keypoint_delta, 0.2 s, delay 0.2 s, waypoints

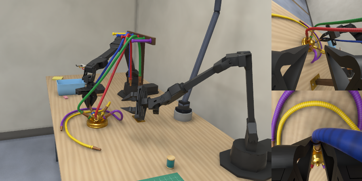R -228 501 1269, -4 100 -4, 76 6 65, 10. L -38 412 1087, -83 30 47, 8 -77 63, 35. Camera 570, 1 30 95, 100 -4 0

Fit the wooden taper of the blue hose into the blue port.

R505509494505500502499499495 L500500500499504497500497503
